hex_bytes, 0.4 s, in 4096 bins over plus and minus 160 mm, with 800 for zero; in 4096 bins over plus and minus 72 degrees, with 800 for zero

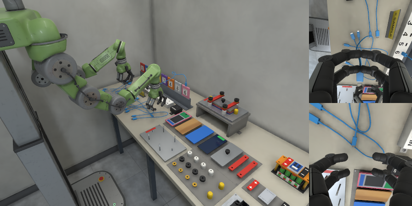R -23 681 1008, 1 100 0, 72 0 69, 45, tips 18 -31 131, 18 30 131, -18 31 131, -18 -31 131. L -225 574 1172, 5 100 3, 76 -5 65, 0, tips 18 6 131, 18 -4 131, -18 -8 131, -18 7 131. Base. Camera 1557, -3 54 84, 100 5 0

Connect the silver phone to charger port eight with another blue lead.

87C7EA8467FD80682BC8380089080080077E80180078480180087C801800800800800800800FFF800800800800800800800800800800800800800800800
